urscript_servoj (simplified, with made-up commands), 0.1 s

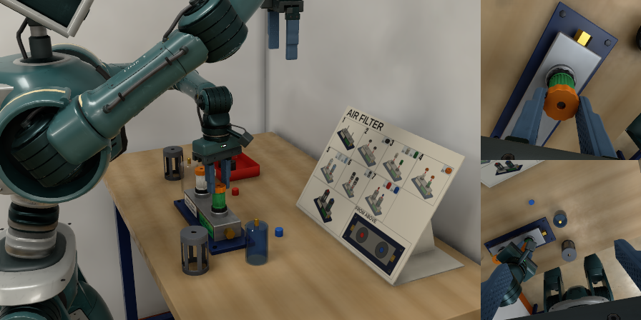R joints 124 5 -86 52 -66 115 -126, 479 -27 477, 0 0 -100, 0 -100 0, 110. L joints 83 41 -90 120 -97 88 -163, 372 127 130, 0 0 -100, -89 -46 0, 33. Torso joints 452. Base. Camera 156 -1096 674, 20 91 -36, 98 -22 -1
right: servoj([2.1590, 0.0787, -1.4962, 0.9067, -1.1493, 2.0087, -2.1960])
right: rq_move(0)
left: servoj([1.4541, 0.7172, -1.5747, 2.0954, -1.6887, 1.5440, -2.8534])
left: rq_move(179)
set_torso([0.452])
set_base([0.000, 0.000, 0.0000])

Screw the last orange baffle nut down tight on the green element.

left: servoj([1.4430, 0.7190, -1.5622, 2.0950, -1.6936, 1.5529, -2.6125])
left: rq_move(152)
